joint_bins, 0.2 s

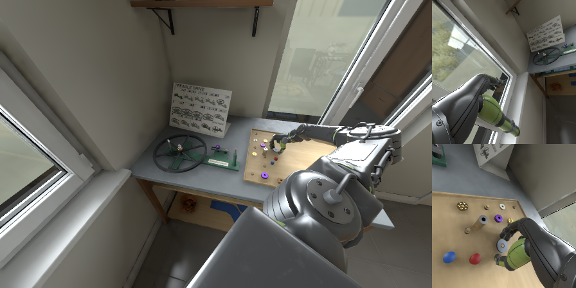R joints 101 107 -134 64 133 -27 -48, 220 -752 23, -2 -2 -100, 93 -37 -1, 39, tips 15 20 124, 24 74 126, 6 74 125, -10 40 66, -21 39 60. L joints 115 84 -30 130 -54 102 -142, 204 270 500, 24 -11 -97, -86 43 -26, 96, tips 15 12 123, 21 -106 124, 4 -106 125, -13 -107 122, -28 -104 102. Torso joints 401. Base. Head -48 42. Camera 75 -63 616, 50 -55 -67, -74 -67 0

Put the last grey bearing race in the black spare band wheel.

128 128 128 128 128 128 128 89 128 132 128 128 123 127 128 124 128 128 128 128 128 128 128 128 128 128 128 128 128 128 255 128 128 128 128 128 128 128 128 128 128 128 128 128 128 128 128 128 128 128 128 128
